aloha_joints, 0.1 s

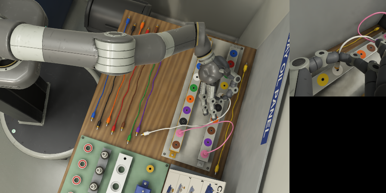R joints 11 72 36 81 86 -80 64, 822 -31 81, 57 -60 -56, -73 -69 -1, 0, tips 0 -9 158, 30 94 177, 0 10 160, -30 95 176. Torso joints 871. Base. Camera 543 -364 1408, -2 23 -97, 99 10 0
[0.189, 1.249, 0.623, 1.422, 1.506, -1.388, 1.112, 0.00, 0.000, -0.009, 0.158, 0.030, 0.094, 0.177, 0.000, 0.010, 0.160, -0.030, 0.095, 0.176, 0.871, 0.000, 0.000, 0.000]

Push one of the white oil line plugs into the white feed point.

[0.189, 1.257, 0.618, 1.420, 1.498, -1.383, 1.117, 0.00, 0.000, -0.005, 0.155, 0.030, 0.094, 0.177, 0.000, 0.003, 0.156, -0.030, 0.094, 0.177, 0.871, 0.000, 0.000, 0.000]
